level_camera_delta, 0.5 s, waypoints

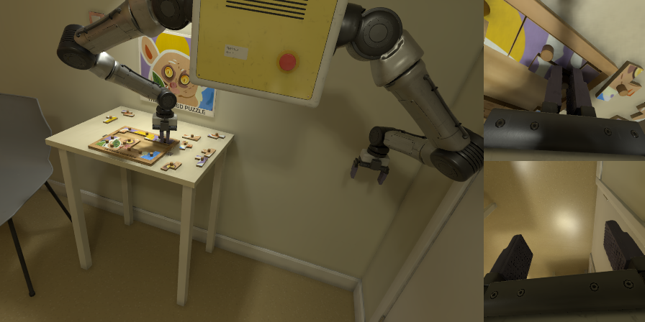R 566 533 947, 0 100 0, 98 0 -21, 94. L -244 552 1090, 0 100 0, 98 0 18, 10. Base. Camera 1340, 7 49 87, 99 -14 0

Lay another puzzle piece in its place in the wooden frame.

R500500500 L501502502500500500515 B500500500
